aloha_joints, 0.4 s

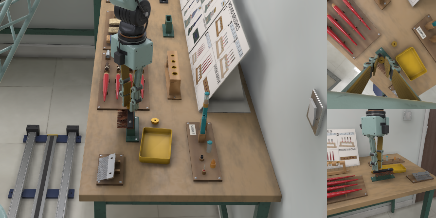R joints 37 38 108 0 34 -167, 617 -446 93, 0 0 -100, -77 -64 0, 25. Torso joints 109. Base. Camera -917 -413 1136, 82 -8 -57, -6 -100 5
[0.650, 0.671, 1.881, 0.000, 0.593, -2.911, 0.14, 0.109, 0.000, 0.000, 0.000]

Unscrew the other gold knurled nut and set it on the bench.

[0.656, 0.669, 1.854, 0.002, 0.622, -2.704, 0.08, 0.109, 0.000, 0.000, 0.000]
